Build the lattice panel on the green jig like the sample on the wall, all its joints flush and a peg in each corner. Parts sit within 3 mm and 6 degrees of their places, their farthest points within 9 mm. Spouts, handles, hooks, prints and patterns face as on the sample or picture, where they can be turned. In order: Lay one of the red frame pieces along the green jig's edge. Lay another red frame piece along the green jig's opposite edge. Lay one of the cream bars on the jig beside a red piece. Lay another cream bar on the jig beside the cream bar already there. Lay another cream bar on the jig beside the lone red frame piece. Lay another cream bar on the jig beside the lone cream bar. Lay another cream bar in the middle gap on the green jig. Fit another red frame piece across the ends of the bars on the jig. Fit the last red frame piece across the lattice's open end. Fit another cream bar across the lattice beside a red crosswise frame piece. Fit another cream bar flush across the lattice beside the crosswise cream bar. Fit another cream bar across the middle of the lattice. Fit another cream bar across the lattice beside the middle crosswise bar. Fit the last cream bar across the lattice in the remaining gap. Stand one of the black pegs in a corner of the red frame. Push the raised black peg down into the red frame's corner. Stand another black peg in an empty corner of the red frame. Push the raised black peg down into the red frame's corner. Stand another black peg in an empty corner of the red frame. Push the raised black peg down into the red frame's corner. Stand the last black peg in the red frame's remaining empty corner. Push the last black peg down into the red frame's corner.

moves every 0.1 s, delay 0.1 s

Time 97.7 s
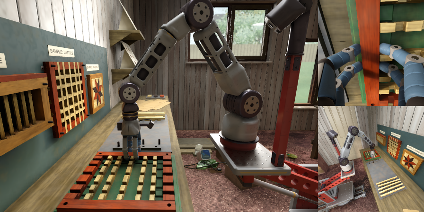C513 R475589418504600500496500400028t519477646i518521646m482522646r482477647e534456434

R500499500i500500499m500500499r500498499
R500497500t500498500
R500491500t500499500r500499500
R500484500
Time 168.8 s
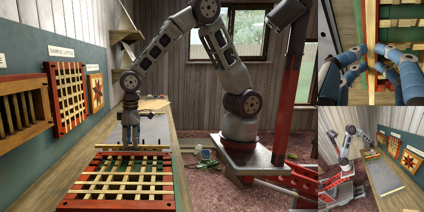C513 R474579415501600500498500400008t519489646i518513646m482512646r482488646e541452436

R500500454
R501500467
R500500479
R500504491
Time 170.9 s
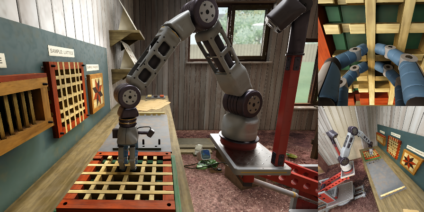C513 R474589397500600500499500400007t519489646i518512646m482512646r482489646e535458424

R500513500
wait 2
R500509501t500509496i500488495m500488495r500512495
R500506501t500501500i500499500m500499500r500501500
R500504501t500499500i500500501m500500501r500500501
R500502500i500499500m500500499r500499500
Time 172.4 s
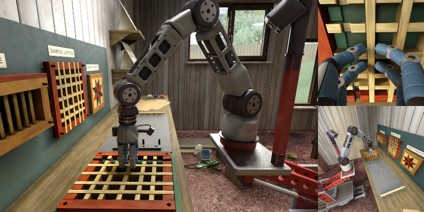C513 R474586397500600500499500400014t519485646i518515645m482515646r482485646e537457425

R500488526i500501501m500502501r500498501
R500496538t500498501i500502501
R499499549r500498501
R500500555m500501500
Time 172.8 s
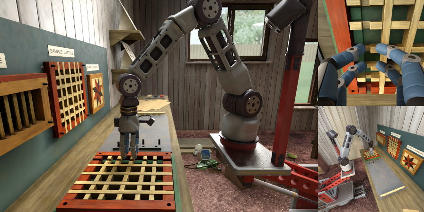C513 R474581407500600500498500400016t519484646i518516646m482516647r482484646e540454431

R499500558
R499500559
R500501559
R500500559
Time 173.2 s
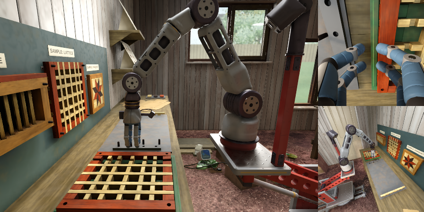C513 R474581430500600499498499400018t519483647i518517646m482517647r482483647e541451441

R499500558
R499500558
R499500558
R500500559
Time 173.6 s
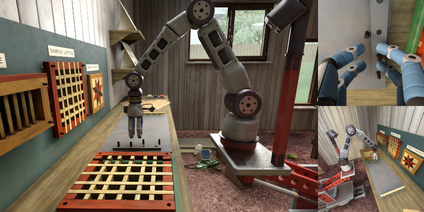C513 R474581453500600499499499400018t519483647i518517646m482517647r482483647e541450452

R500500559
R500500558501500499500
R499500558
R499500558
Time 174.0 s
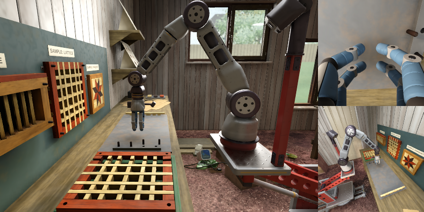C513 R474581477501600499499499400018t519483647i518517646m482517647r482483647e540451463

R500500558
R500500558
R499500559
R499500559
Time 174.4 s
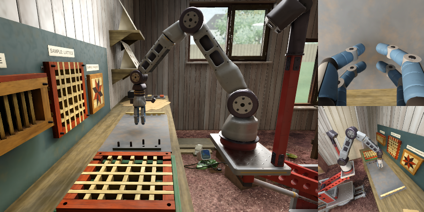C513 R475581501501600499499499400018t519483647i518517646m482517647r482483647e539454474

R500500558
R500500558
R500500558
R499500558
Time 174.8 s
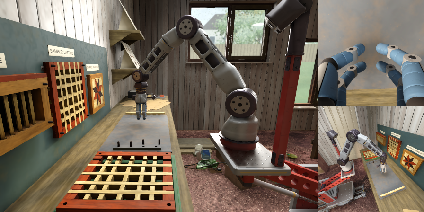C513 R475581525501600499499499400018t519483647i518517646m482517647r482483647e538459486

R499500558
R499500558
R500500558
R500500558
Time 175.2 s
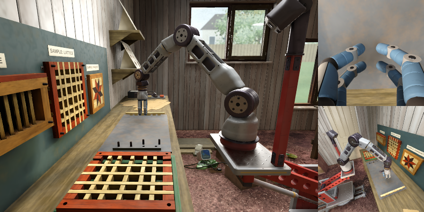C513 R475581548501600499499499400018t519483647i518517646m482517647r482483647e536467498

R500500558
R500500557
R500500552
R500500545
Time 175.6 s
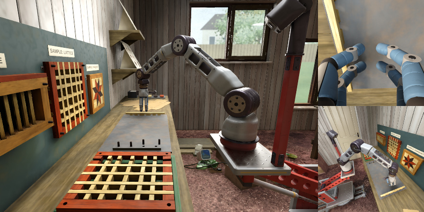C513 R475581572501600499499499400018t519483647i518517646m482517647r482483647e534478511

R499500532
R500502521
R499508509
R500516503
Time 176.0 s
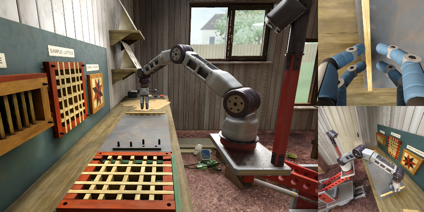C513 R475581586501600499499499400018t519483647i518517646m482517647r482483647e533487519

R499513500
hold
hold
hold
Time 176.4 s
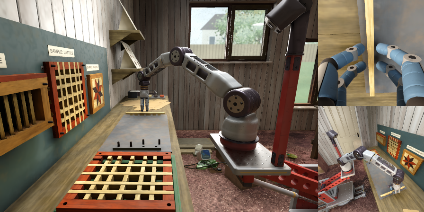C513 R475585587501600499499499400018t519483647i518517646m482517647r482483647e533490520

R501506500500499500500
R501512500
R501515500
R500513500
R500508500
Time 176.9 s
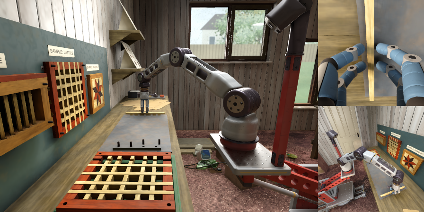C513 R475589587501600499499499400018t519483647i518517646m482517647r482483647e532491521

hold
hold
Rt500502500i500499500m500498500r500502500
Rt500506500i500496500m500495500r500505500
Rr500505500
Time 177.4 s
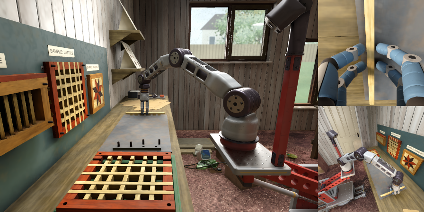C513 R475591587501600499499499400017t519484647i518516646m482517647r482484647e532492521

Rt500506500i500496500m500495500r500506500
Rt500501500i500499500m500499500r500501500
Rt500504498i500494498m500494498r500506498
Rt500507496i500489495m500489495r500511495
Rt500510495i500486494m500486493r500514493
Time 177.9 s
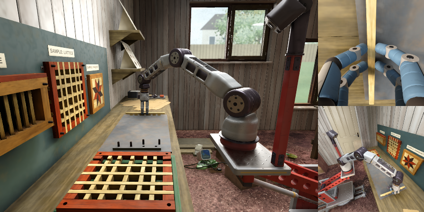C513 R475591587501600499499499400011t519488647i518515647m482514647r482487647e532492521

Rm500486494r500513494
hold
Rm500487495
R500499500
R500496500
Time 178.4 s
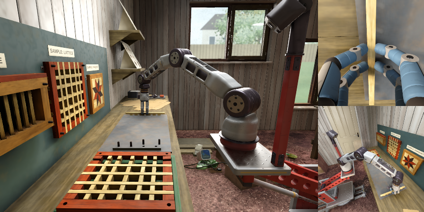C513 R475591587501600499499499400009t519489646i518513646m482513646r482488646e532492521

R500487500
R500477499
R500471494
R500473486
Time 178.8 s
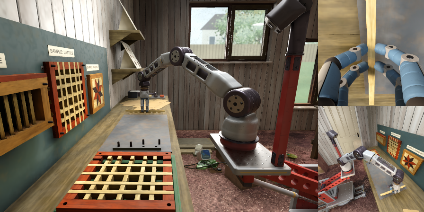C513 R475585587501600499499499400009t519489646i518513646m482513646r482488646e533490520

R500483473500500499500
R500494462
R500500451
R501500444
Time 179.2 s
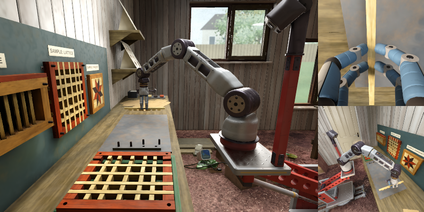C513 R475579575501600499499499400009t519489646i518513646m482513646r482488646e534480513

R501500441
R500500441
R500500441
R500500441
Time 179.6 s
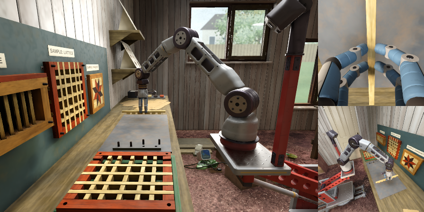C513 R475579551501600500499500400009t519489646i518513646m482513646r482488646e536468500

R501500441499501500500
R500500441
R500500441
R500500441
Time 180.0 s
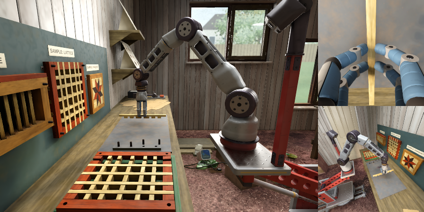C513 R475579527501600500499500400009t519489646i518513646m482513646r482488646e538460488

R500500441
R500500441
R500500441
R501500441
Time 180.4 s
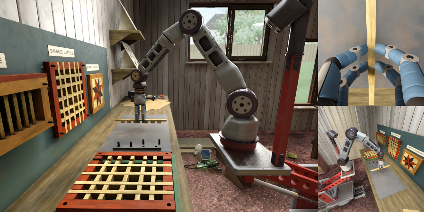C513 R475579503502600500499500400009t519489646i518513646m482513646r482488646e539455476

R501499441
R501500441
R500500441
R500500441
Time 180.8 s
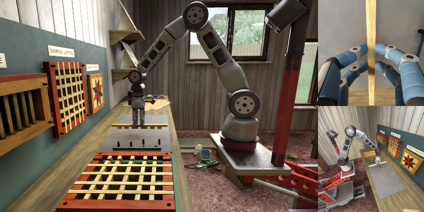C513 R475579479502600500499500400009t519489646i518513646m482513646r482488646e541451464

R500499441
R500500441
R500500441
R501500441499501500500
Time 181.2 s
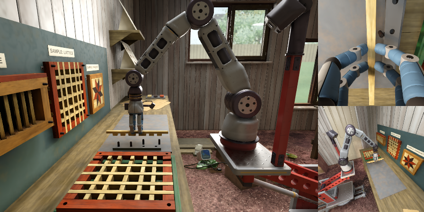C513 R474579455502600500499500400009t519489646i518513646m482513646r482488646e542450454

R501500441
R501500441
R500500441
R500500442
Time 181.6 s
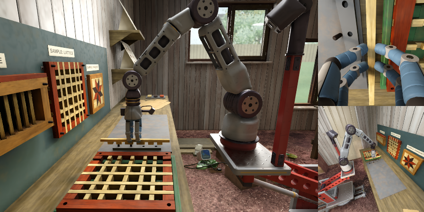C513 R474579431502600500498500400009t519489646i518513646m482513646r482488646e542451443

R500500447
R501499454t500508497
R501500467
R500501479
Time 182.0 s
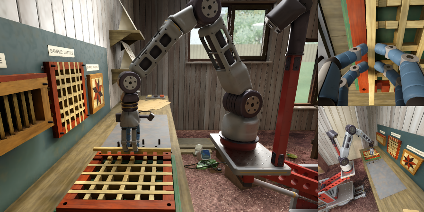C513 R474579410502600500498500400009t519489646i518513646m482513646r482488646e541452433

R500505491
R500508497
R500507500
hold
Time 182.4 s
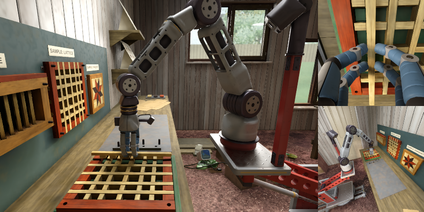C513 R474581407502600500498500400009t519489646i518513646m482513646r482488646e539454431

hold
hold
R500501501t500513494i500481491m500481491r500519491
R499503501500499501500t500516492i500477488m500477488r500523488
R499506500i500476488m500476488
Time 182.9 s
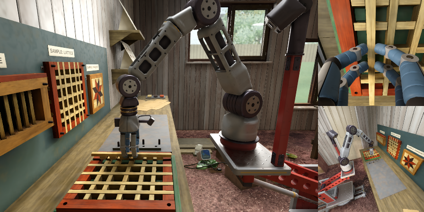C513 R474582407501600500498500400008t519489646i518513646m482512646r482488646e539454430

R500507500500499500500
R500508500
R500509500
R500511500
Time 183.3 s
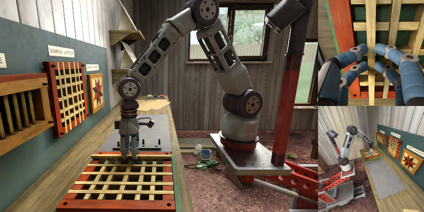C513 R474584407501600499499499400008t519489646i518513645m482512646r482489646e538455430

R500512500
R500513500
R500514500
R500511500
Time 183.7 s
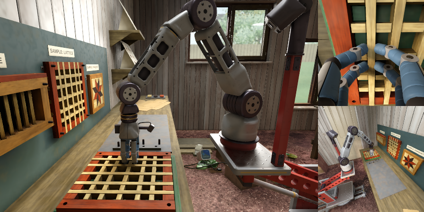C513 R474588407501600500499500400007t519489646i518513645m482512646r482489646e536457429

R500512500
R500512500t500516493i500478490m500477489r500523489
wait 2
R500509500t500508497i500488496m500488496r500512496
R500506500t500500499i500499500m500499500r500501500
R500504501t500499500i500501500m500501500r500499500
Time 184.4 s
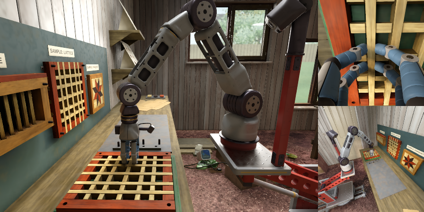C513 R474589407501600499499499400008t519489646i518513645m482512645r482488645e535457429

R500501501
R500499500t500499500
R500499500i500500499m500500499r500499500
R500499500t500499500i500501500m500501500r500498500
R500497500i500501500m500501500
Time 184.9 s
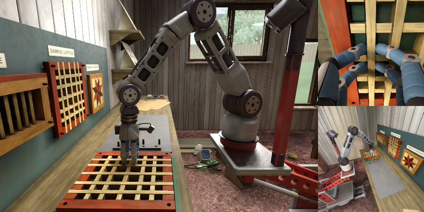C513 R474589407501600500499500400013t519486646i518515645m482515646r482487646e535457429

R500491500
R500485501
R499481505t500498500r500499500
R497482511i500501501m500501501r500498501
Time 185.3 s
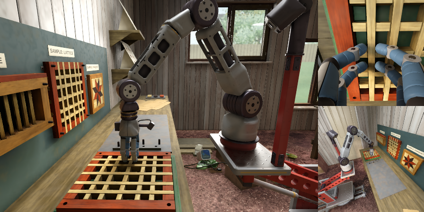C513 R474586407501600500499500400014t519486646i518516645m482515646r482485646e537456430

R494489521t500498501
R491496531m500502501
R489500540t500499500m500501500
R488500546
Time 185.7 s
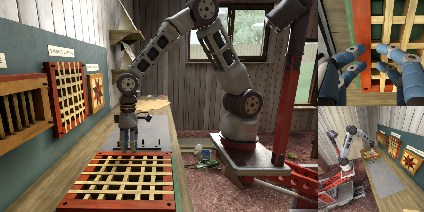C513 R471581417501600499499499400017t519484647i518517646m482517647r482483647e539454434

R487500548
R487500547
R488500543
R490500538
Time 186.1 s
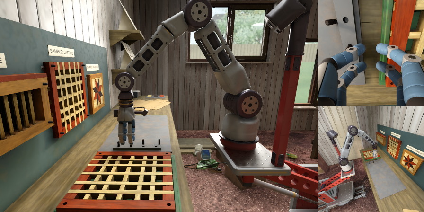C513 R467581436501600499499499400018t519483646i518517646m482517646r482483647e536454443

R493500527501499500500
R496501517
R498505507
R499508502
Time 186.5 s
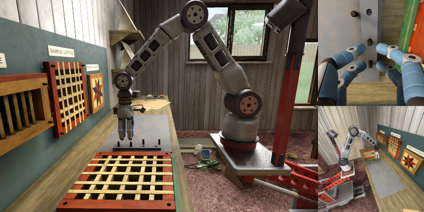C513 R464581446501600499500499400018t519483646i518517646m482517646r482483647e534455448

hold
R500503500
hold
hold
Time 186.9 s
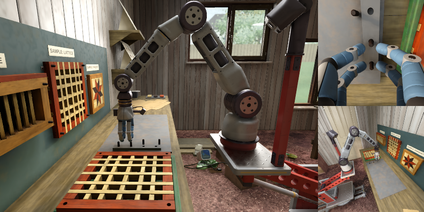C513 R464583446501600500500500400018t519483646i518517646m482517646r482483647e533456448

R501505499
R501511498500501501500
R500515499
R500514500
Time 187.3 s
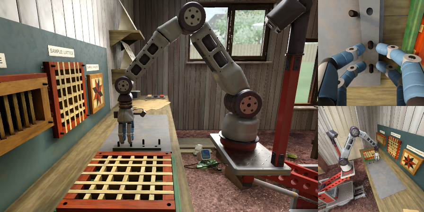C513 R464586446501600500499500400018t519483646i518517646m482517646r482483647e532456448

R500509500
hold
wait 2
Rt500503500i500497500m500497500r500504500
Rt500504500i500496500m500495500r500505500
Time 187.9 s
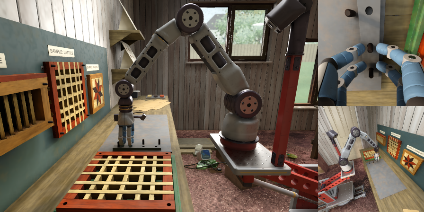C513 R464589446500600500499500400018t519483646i518517646m482517646r482483647e530458448

Rt500504500i500496500r500505500
Rt500504500i500496500m500495500r500505500
Rt500504500i500496500m500495500r500505500
Rt500504500i500496500m500495500r500505500
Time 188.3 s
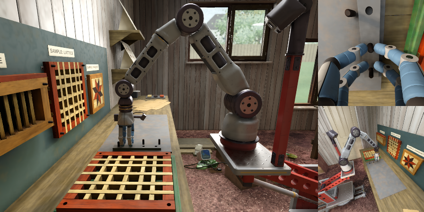C513 R464589446500600500499500400009t519488646i518513646m482512646r482489647e530458448

Rt500499500i500501500m500495500r500506500
Ri500501500m500495500
Rt500504498i500494498m500496498r500504498
Rt500508497i500489496m500492495r500509495
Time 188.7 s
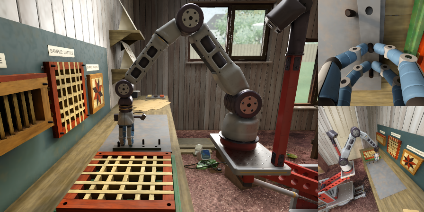C513 R464589446500600500499500400009t519488647i518513647m482507647r482494647e530458448

Rt500511496i500485494m500488493r500513493
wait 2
Rr500511494
hold
R500499500
R500497500
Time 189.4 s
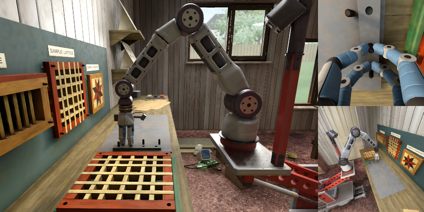C513 R464589446500600500499500400004t519491646i518511646m482506645r482495646e530458448

R500495500
R500490500
R500483500
R498478498
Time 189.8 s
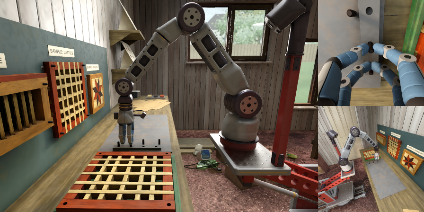C513 R464586446500600500499500400004t519491646i518511646m482506645r482495646e531457448

R495476495
R489480489500500499500
R482485483
R475493476
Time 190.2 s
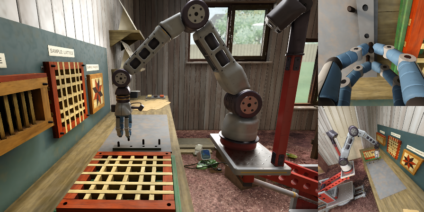C513 R461577443501600500499500400004t519491646i518511646m482506645r482495646e535454447

R471497471
R468500468
R467500468
R469500469
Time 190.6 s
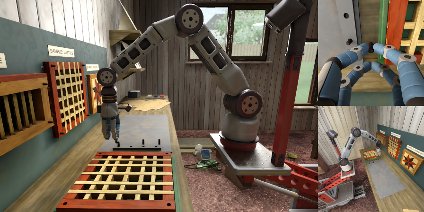C513 R449576431501600500499500400004t519491646i518511646m482506645r482495646e528460442

R472500472
R478500478
R485500486499499500500
R492503493
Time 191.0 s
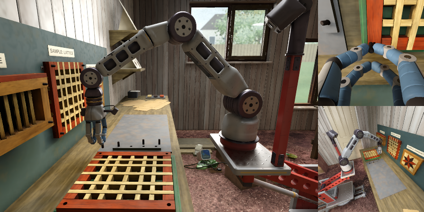C513 R438576421502600500499500400004t519491646i518511646m482506645r482495646e520468436

R497510497
R499512499
hold
hold
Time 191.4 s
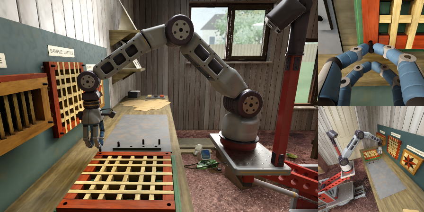C513 R437579420502600499500499400004t519491646i518511646m482506645r482495646e518470435

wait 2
R500502500
R500504500
R500506500
R500505500
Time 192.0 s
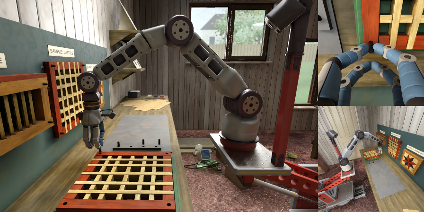C513 R437580420501600499500499400004t519491646i518511646m482506645r482495646e517471435

R500505500
R500504500
hold
hold
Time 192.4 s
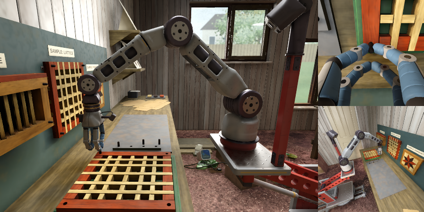C513 R437582420502600499500499400004t519491646i518511646m482506645r482495646e517471435

Rt500504498i500493497m500494497r500506497
Rt499500500i500499500m500499500r500501500
R500501500t500499500i500501500m500501500r500499500
hold
Rt500499500i500501500m500501500r500499500
Rt500499500i500501500m500501500
Rt500495500i500505500m500505500r500495500
Rm500506500r500492500
Rt500497500i500503500m500506500
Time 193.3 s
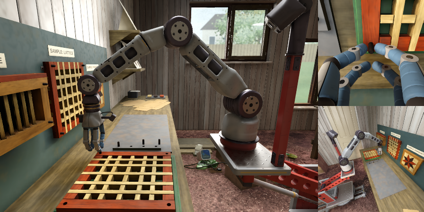C513 R437582420502600499500499400013t519486646i518515647m482510646r482491646e517472435

Ri500500499m500504501
Ri500499500
Rr500499500
R500499500m500501500
hold
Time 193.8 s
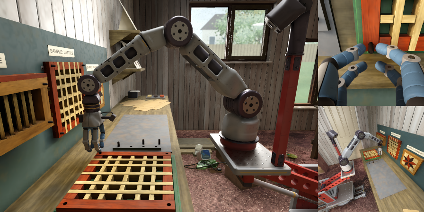C513 R437582420501600499500499400016t519484647i518516647m482515647r482485646e517471435

R500498500
R500497500
R500492500
R500488500
